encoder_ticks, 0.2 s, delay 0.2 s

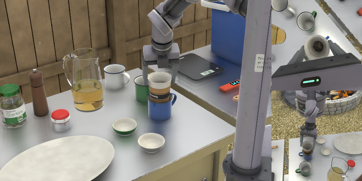R joints -39 60 70 -24 37 -157, 566 396 1044, 33 10 -94, 30 -95 0, 83. Torso joints 327. Camera -698 208 1708, 86 18 -48, 19 -98 -3
1600,2736,2842,1775,2469,267,83,327

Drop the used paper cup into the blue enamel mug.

1599,2763,2839,1772,2436,290,83,327
